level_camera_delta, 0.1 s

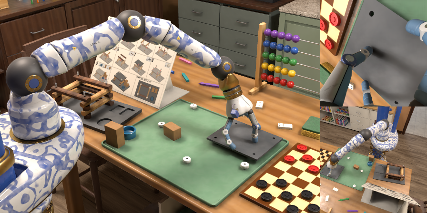R 267 798 1210, 36 88 -32, -64 48 60, 97, tips 0 -11 151, 73 18 136, -80 22 136. Base. Camera 840, -2 48 88, 100 4 0

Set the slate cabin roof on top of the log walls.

R500486500499500501485t500508497i430494454m578490456
